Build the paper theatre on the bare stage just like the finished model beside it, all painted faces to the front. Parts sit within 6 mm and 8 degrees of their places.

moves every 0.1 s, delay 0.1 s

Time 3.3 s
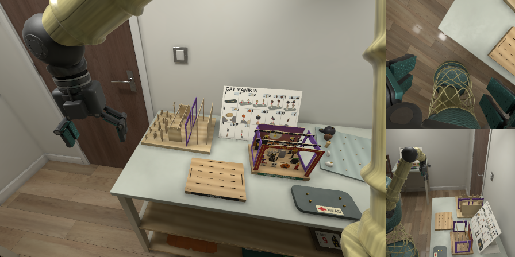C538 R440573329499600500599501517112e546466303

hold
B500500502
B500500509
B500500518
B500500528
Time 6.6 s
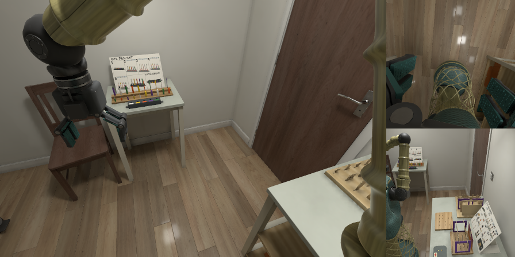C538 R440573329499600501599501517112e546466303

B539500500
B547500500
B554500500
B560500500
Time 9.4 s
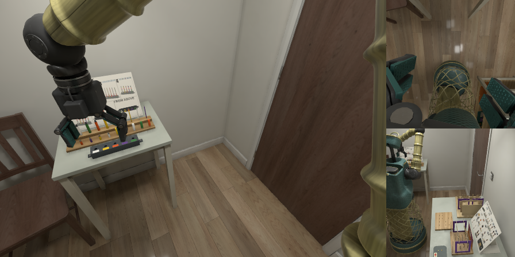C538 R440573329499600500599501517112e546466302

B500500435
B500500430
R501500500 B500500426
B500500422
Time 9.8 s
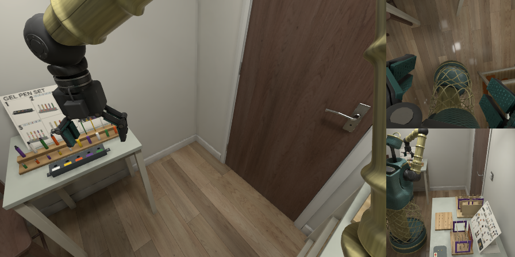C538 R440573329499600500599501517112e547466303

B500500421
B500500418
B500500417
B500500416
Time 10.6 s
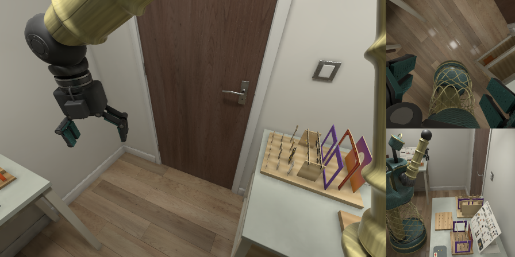C538 R440573329499600500599501517112e547466303

B500500423
B500500428
B500500432
B500500438
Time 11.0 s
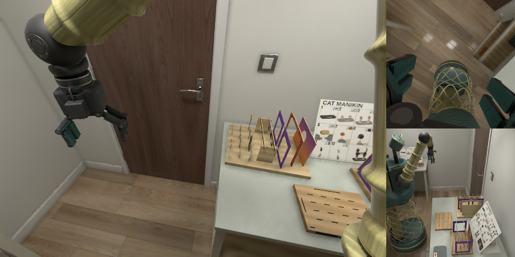C538 R440573329499600500599501517112e547466303

R499500500 B500500443
B500500449
R499500499 B500500456
B500500463
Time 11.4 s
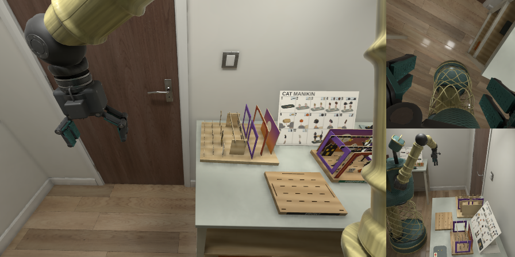C538 R440573329499600500599501517112e546466303

B500500470
R499500500 B500500477
R499500500 B500500486
R498500500 B500500493
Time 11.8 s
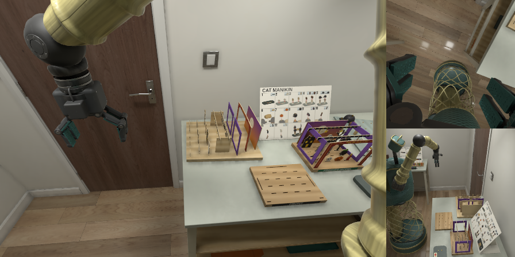C538 R440573329499600500599501517112e546466303

hold
hold
hold
R504500508500500500460
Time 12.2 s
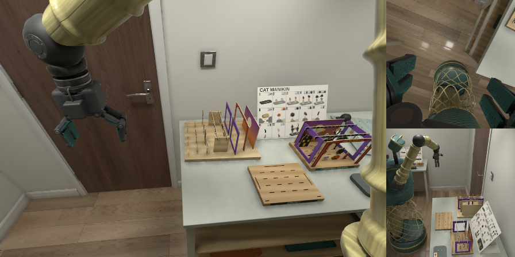C538 R440573329499600500599501517112e546466303

R508500518500500499460
R513500531500500499460
R517500540500501500460e514510517
R516501538500501500460
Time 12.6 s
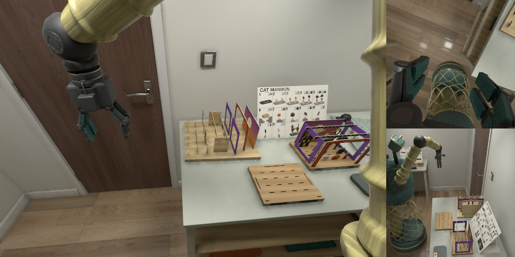C538 R445573341500600500599500516068e550469307

R514503532500501500460
R512509530500501500466
R514517532e506512517
R518523539501501500500e507516521
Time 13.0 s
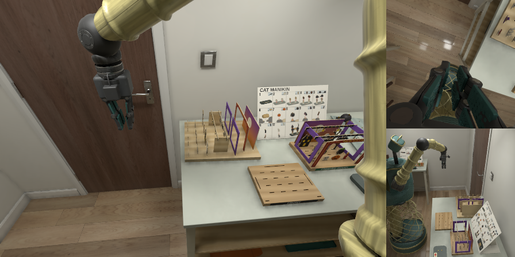C538 R451578355500600499599500515013e554474314

R520525545501502500500e507518522
R519525545e505518522
R518526544500502500500e504519522
R518526545e504520522
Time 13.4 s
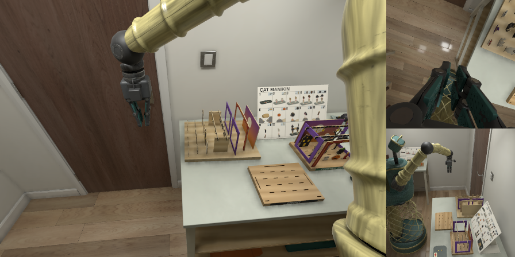C538 R459589375500600499599500513014e556482324

R519526545501501500500e505522522
R519526544501501500500e505522521
R519526544501502500500e503523521
R518525544e503523521
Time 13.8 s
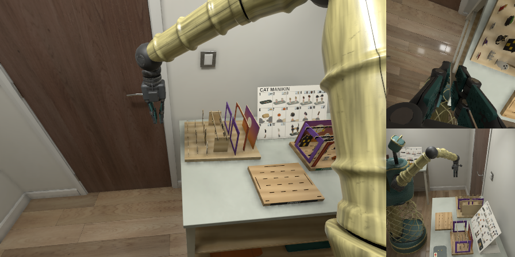C538 R468600394500600499599500510014e558492334

R519526545501501500500e502525521
R519526545501501500500e502526520
R519526545501502500500e501527520
R519525545e500528520
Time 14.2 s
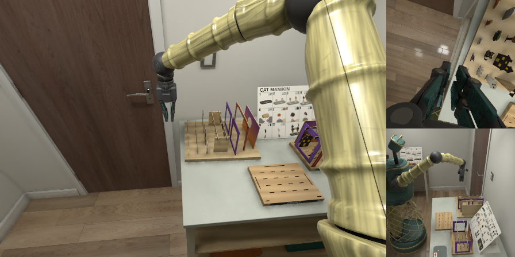C538 R476612414500600499600500508014e559504343

R518525545501501500500e499530519
R518526545501501500500e498532519
R518526545501502500500e497533519
R518526545e496534518
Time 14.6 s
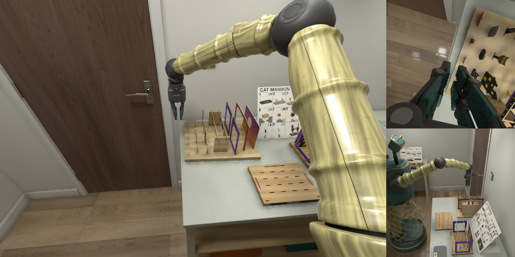C538 R485623433500600499600500506014e558518352

R517526543e495536517
R514528537
R510529528
R505526515
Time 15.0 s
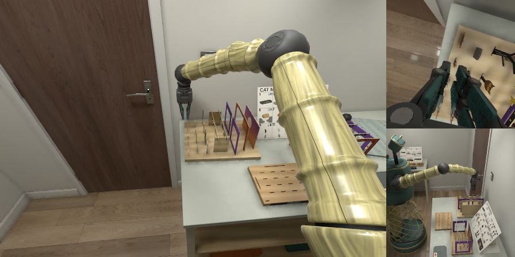C538 R492635449500600499600500506014e556533358

R500520504
R499510499
R499502499501501500500
hold
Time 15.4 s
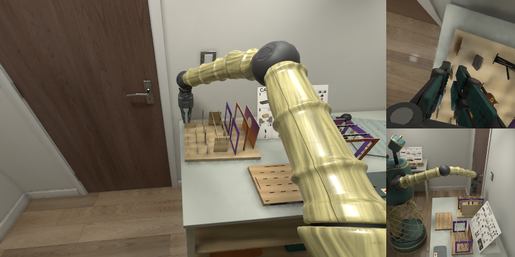C538 R492641450500600500600500505013e555536360

R498500500
R499501500
R502508500
R504516499
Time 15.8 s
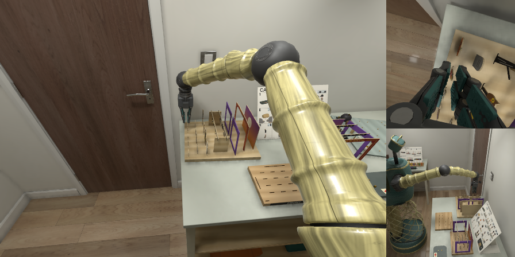C538 R492642450500600500600500505014e555537360

R503527499
R502532500e502520506
R501526500e502517505
R501517500
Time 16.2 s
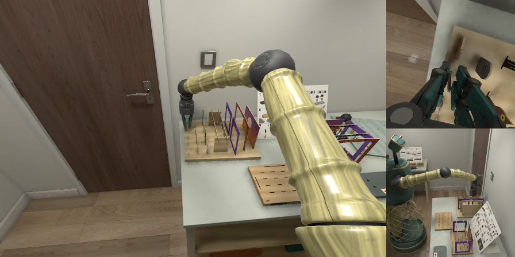C538 R493654450500600499600500505013e555544362

R500507500
hold
hold
R500500499500500500487
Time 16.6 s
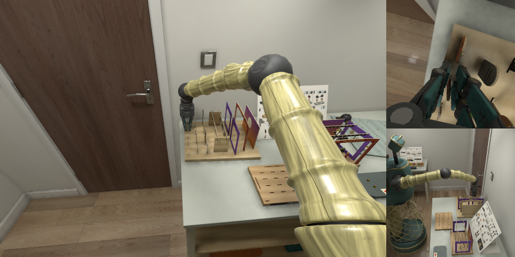C538 R493656450500600500600500505014e555545362

hold
hold
R500499500
R499498500
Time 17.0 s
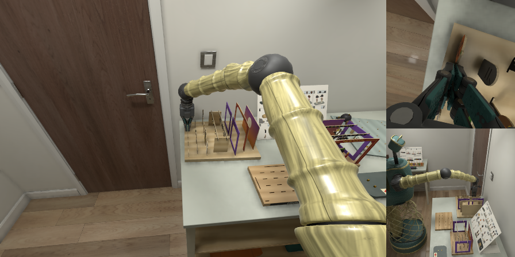C538 R493656450500600500600500505002e555545362

R499491500
R499482500
R500471499
R503463497500499501500
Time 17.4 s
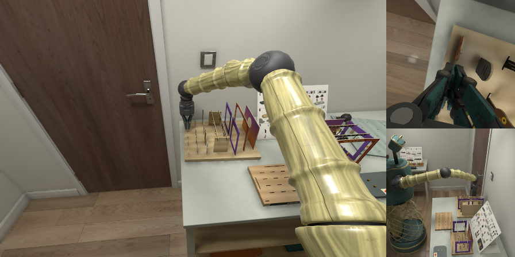C538 R493649450500600500600500505002e555540361

R509457491e517471490
R517454486500498500500e525467487
R522453483500496500500e529464484
R525456479499494500500e531466482
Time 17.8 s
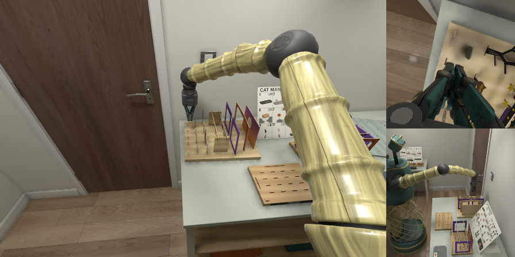C538 R499630445499600501600500509002e565526355

R531466474499491499500e538470480
R538477469499487499500
R543484466499484500500
R545486464499483500500
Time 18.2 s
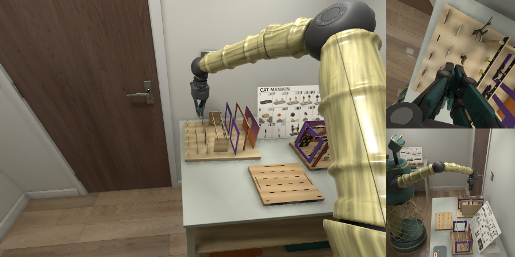C538 R515619432500600501596500526002e584514346

R543486464499482499500e552487475
R542486465499482499500
R543488465498482500500
R543488465498482500500
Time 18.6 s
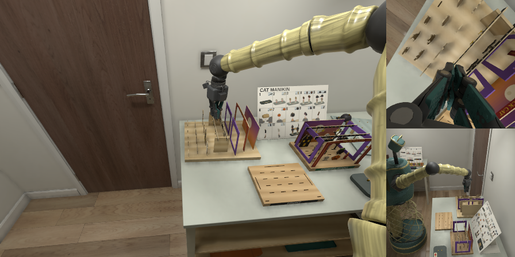C538 R533613417499600501586500551002e606509334

R543489464499482499500e550500468
R544492464500481499500e551504467
R544496463499481499500e551508466
R544499463499481499500
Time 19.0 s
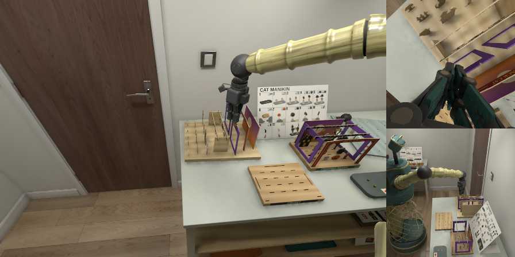C538 R551610402499600501569500572002e628510320

R544505464499481499500
R543509464499482499500e547521465
R542516465499482499500
R541521467499483500500
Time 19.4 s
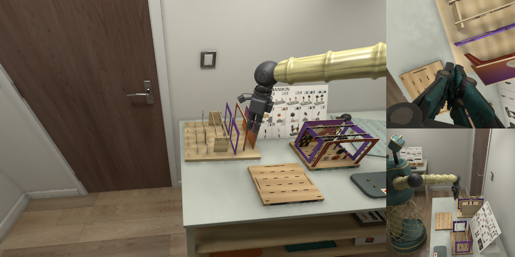C538 R570613387500600501547499588002e649518304

R540524467499483500500
R540524466499483499500e541540463
R541524466499483499500e540548461
R539523468499484499500e537552460
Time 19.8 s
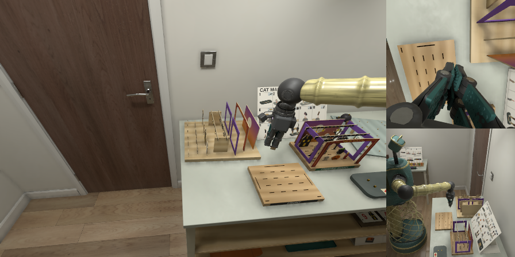C538 R587623373499600501524500597002e667535288

R533520473499486499500e531552464
R527516478499488499500
R524515480499489498500
R521513481500491499500
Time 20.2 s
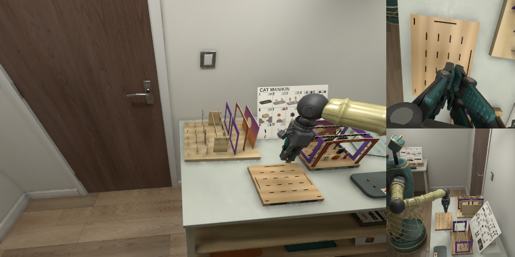C538 R599631363499600500505500600002e679560273

R519512483500494499500
R518512484499495499500e506572478
R517512486499495499500e501555480
R517514484499495499500e500547476
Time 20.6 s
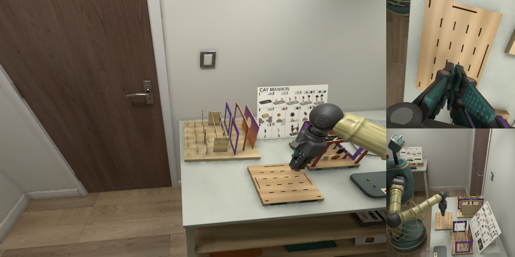C538 R607636356499600500497500600002e681592262

R521519480500495498500
R524527478500496499500
R517527485499498499500e497529473
R508524494e502497488
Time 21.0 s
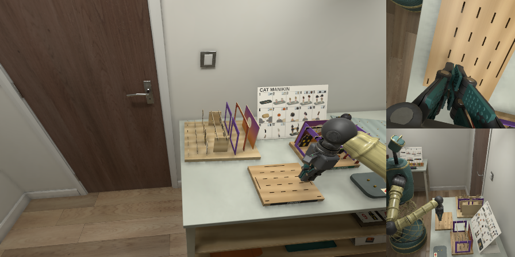C538 R616645349499600501491499600002e680612250

R502515500e504486497
R499508500e503490498
Re502494498
hold
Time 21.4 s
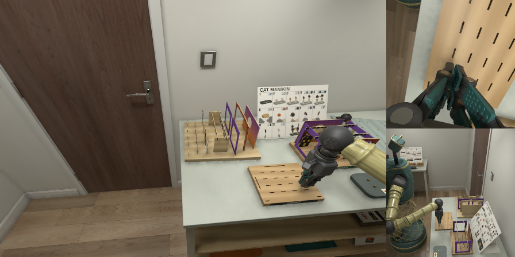C538 R617650348500600500491500600002e682607249

hold
hold
R499501500
R500503499
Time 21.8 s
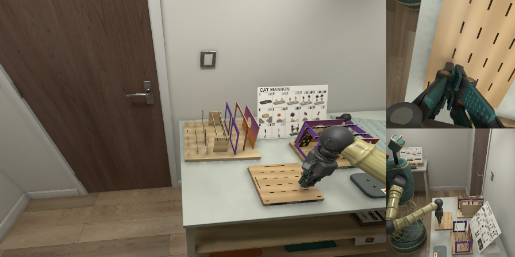C538 R616650348500600500491500600002e681607249

R501504498
R501505498
R500505498
R499505499
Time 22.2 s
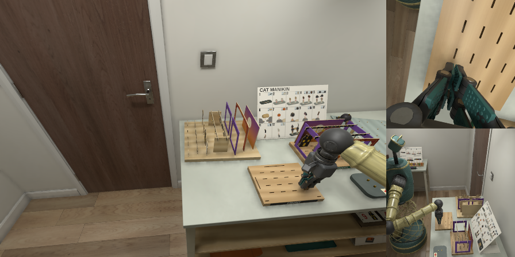C538 R617653348500600500491500600002e681608247

R499505500
R500505500
R500505500
R500505500
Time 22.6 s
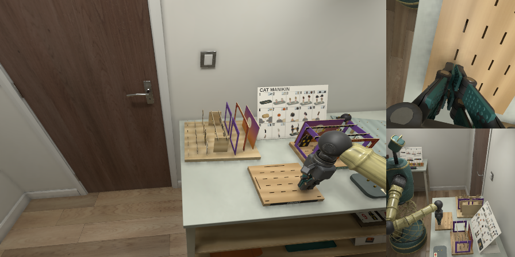C538 R617655347500600500491500600002e681608247

R500505500
R500505500
R500504500
hold
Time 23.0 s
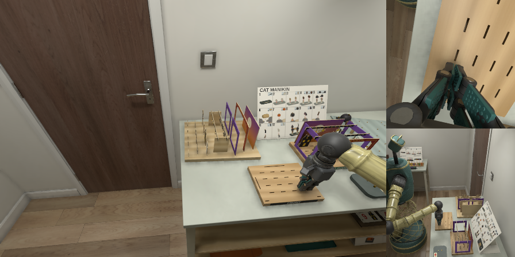C538 R617656348500600500491500600002e682608247

R500500500
hold
hold
hold
hold
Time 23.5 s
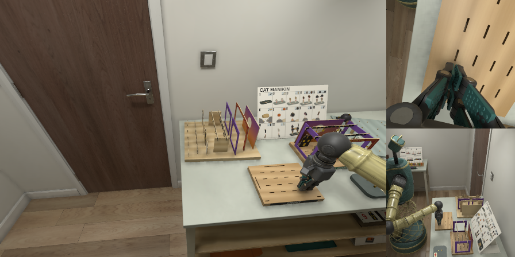C538 R617656347500600500491500600002e681608247

hold
R500500500500500500510
R500500500500500500507
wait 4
R499499500
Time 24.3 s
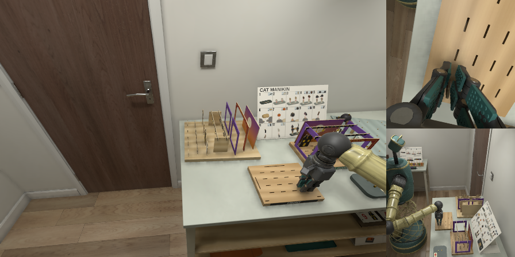C538 R617656347500600500491500600013e681608247

R499492500
R499482500
R499468499e502490504
R498458500e504480506
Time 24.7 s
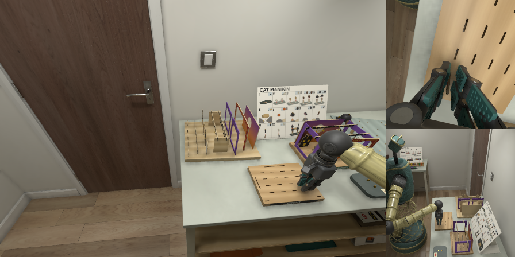C538 R617651347500600500491500600013e682606248

R492458507
R483464515500501500500
R475473524500504500500
R469478530500507500500
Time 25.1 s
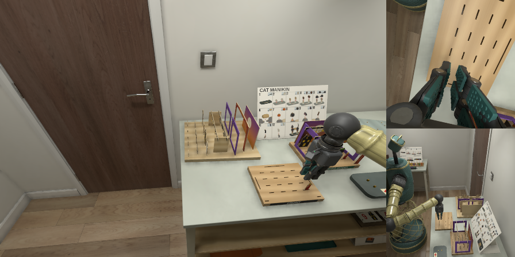C538 R613635352500600500492500600013e683590258

R465480532500510500500
R464481532500512500500
R464481532500513500500
R463480534501515501500
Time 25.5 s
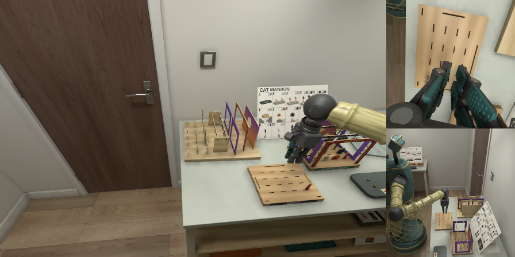C538 R598627365501600499508500600013e677560280

R462480535501516501500
R462479536501516501500
R461479536501516500500e465459542
R461480536501516500500e464466540
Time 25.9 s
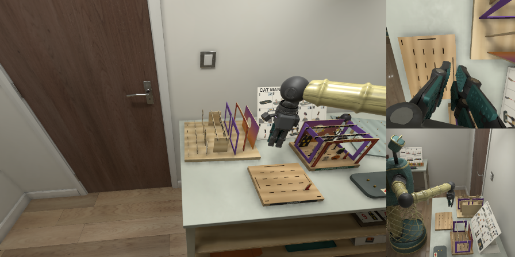C538 R582618381500600500531500595013e662538298

R461484536500516501500
R460490538501517501500
R460497538501517501500
R459499538501517501500e457485538
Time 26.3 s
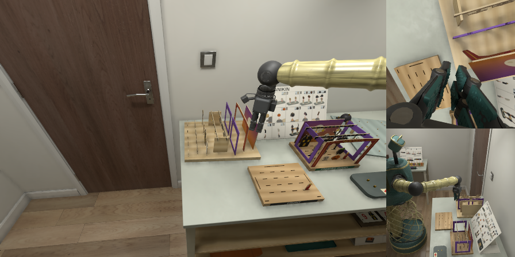C538 R566612396501600499553500585013e644526315

R459502538501517500500e456490538
R460507538501517500500e456494536
R460510538501517501500e451491534
R460511537501516501500
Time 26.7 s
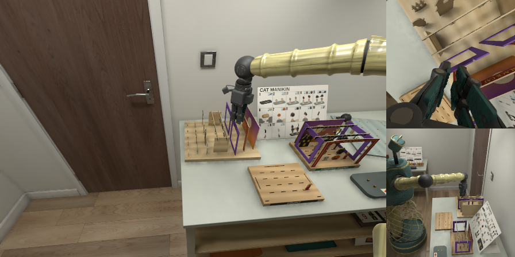C538 R548614413500600499572500569013e624521331

R459510538501517500500
R460512538501517500500
R461512538501517500500e453510529
R461512538501517500500e453514527
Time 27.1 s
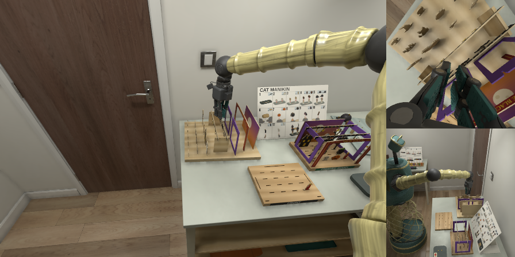C538 R531618429500600499587500549013e602522345

R461512537501516500500e451515525
R460512537502516500500e450517523
R460511538502516500500e448520522
R461512538501516500500e447524520
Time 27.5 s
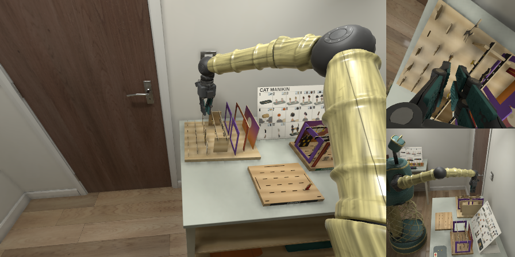C538 R514623445500600499596500527013e579530355

R462516537501514500500e446530519
R464524534501511500500
R470531529501508500500
R476537523
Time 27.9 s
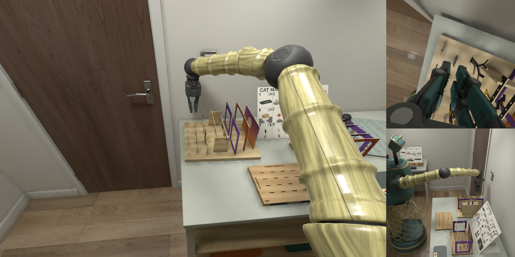C538 R498631460500600499600500508013e556545362

R484536516502502500500
R493530509
R500518503
hold
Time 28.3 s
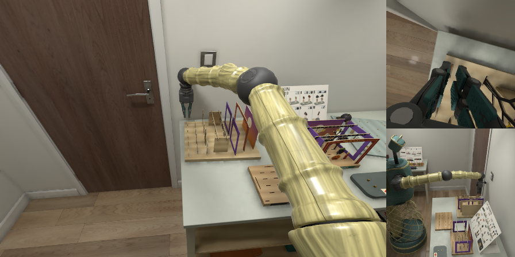C538 R492645466500600499600500505013e548556364

hold
hold
hold
R501506500
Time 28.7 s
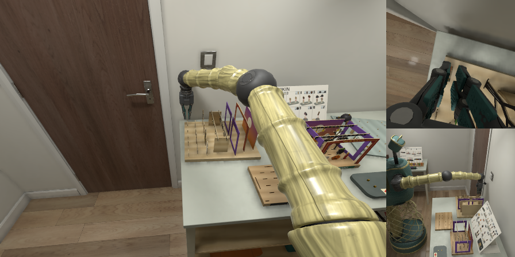C538 R492646466500600500600500505013e548556365

R501513500
R501520500e502514502
R500522500
R500519500
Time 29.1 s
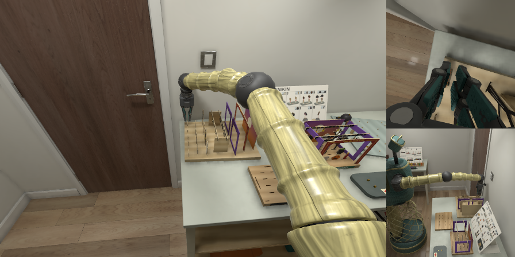C538 R493652466500600500600500505013e548561365

R499512500
R499504500
R500501499
R500500499500500501487
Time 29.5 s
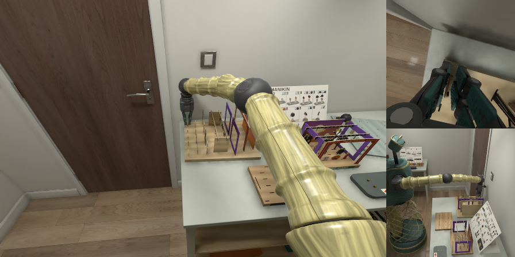C538 R493657466500600500600500505013e548563366

hold
hold
hold
R500498500
